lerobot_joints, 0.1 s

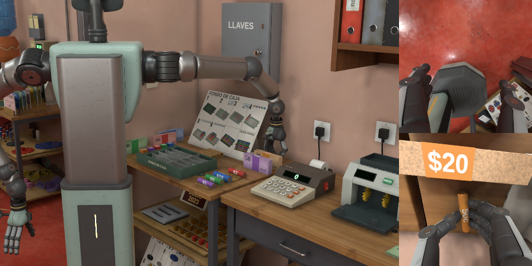R joints 85 70 -122 53 -55 18 31, 447 -713 828, 5 -4 -100, 65 76 0, 10, tips 0 -15 144, 23 12 146, 0 12 146, -23 11 146. L joints 33 62 -122 99 -5 -32 -88, 134 370 574, 0 0 -100, 97 -25 0, 126, tips 0 76 145, 23 -74 147, 0 -74 147, -23 -74 147. Torso joints 776. Base. Camera -1659 -319 1518, 96 -2 -26, -2 -100 0
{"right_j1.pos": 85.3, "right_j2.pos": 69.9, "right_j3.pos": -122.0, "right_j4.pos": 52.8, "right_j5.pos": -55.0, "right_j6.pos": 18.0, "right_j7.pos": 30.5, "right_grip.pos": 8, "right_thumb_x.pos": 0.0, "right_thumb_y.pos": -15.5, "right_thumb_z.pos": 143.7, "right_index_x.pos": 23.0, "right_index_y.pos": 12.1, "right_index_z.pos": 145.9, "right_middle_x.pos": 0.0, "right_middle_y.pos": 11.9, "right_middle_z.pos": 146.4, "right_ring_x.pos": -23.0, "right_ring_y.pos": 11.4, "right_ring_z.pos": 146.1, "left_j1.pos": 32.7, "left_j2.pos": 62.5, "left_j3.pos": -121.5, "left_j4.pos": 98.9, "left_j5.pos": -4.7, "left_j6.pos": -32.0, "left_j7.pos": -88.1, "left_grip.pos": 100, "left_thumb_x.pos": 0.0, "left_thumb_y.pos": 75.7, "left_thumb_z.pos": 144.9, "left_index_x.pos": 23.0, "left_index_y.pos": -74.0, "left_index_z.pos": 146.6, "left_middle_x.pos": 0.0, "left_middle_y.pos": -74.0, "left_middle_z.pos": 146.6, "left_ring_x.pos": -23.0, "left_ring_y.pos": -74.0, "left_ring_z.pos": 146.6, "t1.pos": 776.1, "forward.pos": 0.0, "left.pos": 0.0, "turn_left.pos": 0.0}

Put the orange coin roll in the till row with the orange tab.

{"right_j1.pos": 91.8, "right_j2.pos": 72.1, "right_j3.pos": -122.5, "right_j4.pos": 54.0, "right_j5.pos": -61.9, "right_j6.pos": 19.1, "right_j7.pos": 22.1, "right_grip.pos": 0, "right_thumb_x.pos": 0.0, "right_thumb_y.pos": 9.6, "right_thumb_z.pos": 130.9, "right_index_x.pos": 23.0, "right_index_y.pos": -0.9, "right_index_z.pos": 140.9, "right_middle_x.pos": 0.0, "right_middle_y.pos": -3.0, "right_middle_z.pos": 140.3, "right_ring_x.pos": -23.0, "right_ring_y.pos": -1.1, "right_ring_z.pos": 140.8, "left_j1.pos": 32.7, "left_j2.pos": 62.5, "left_j3.pos": -121.5, "left_j4.pos": 98.9, "left_j5.pos": -4.7, "left_j6.pos": -32.0, "left_j7.pos": -88.2, "left_grip.pos": 100, "left_thumb_x.pos": 0.0, "left_thumb_y.pos": 75.7, "left_thumb_z.pos": 144.9, "left_index_x.pos": 23.0, "left_index_y.pos": -74.0, "left_index_z.pos": 146.6, "left_middle_x.pos": 0.0, "left_middle_y.pos": -74.0, "left_middle_z.pos": 146.6, "left_ring_x.pos": -23.0, "left_ring_y.pos": -74.0, "left_ring_z.pos": 146.6, "t1.pos": 776.2, "forward.pos": -0.1, "left.pos": 0.0, "turn_left.pos": 0.0}
